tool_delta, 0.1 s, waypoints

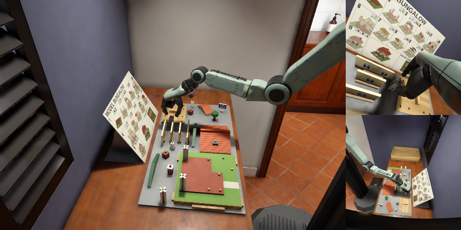R -15 704 1041, -5 100 1, -96 -5 29, 21, tips 19 28 149, 20 83 150, 8 52 89, -13 48 80. Base. Camera 809, -1 57 82, 100 1 0

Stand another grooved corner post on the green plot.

R500499524501499498499t500500501i500500500m500500499r500500500 B501500500
